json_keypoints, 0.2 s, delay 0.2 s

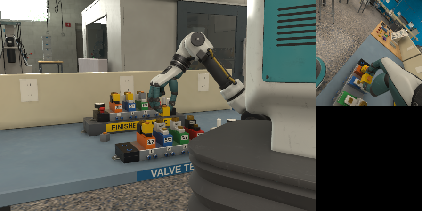R 438 -222 153, 0 0 -100, 50 86 0, 20, tips 15 28 124, 25 63 125, 7 64 125, -10 43 56, -22 42 51. Base. Camera -91 531 323, 58 -79 -17, -81 -59 0
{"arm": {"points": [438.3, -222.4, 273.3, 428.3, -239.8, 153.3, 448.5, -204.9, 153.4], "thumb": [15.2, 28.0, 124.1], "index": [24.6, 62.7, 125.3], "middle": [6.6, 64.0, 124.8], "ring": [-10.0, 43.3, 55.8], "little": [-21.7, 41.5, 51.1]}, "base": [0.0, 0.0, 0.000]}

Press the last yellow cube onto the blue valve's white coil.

{"arm": {"points": [438.3, -220.3, 238.5, 431.4, -231.4, 118.5, 445.6, -210.0, 118.4], "thumb": [18.3, 52.9, 116.1], "index": [21.9, 49.7, 120.6], "middle": [5.7, 53.7, 120.0], "ring": [-10.3, 42.7, 55.9], "little": [-21.1, 40.6, 51.9]}, "base": [0.0, 0.1, 0.000]}
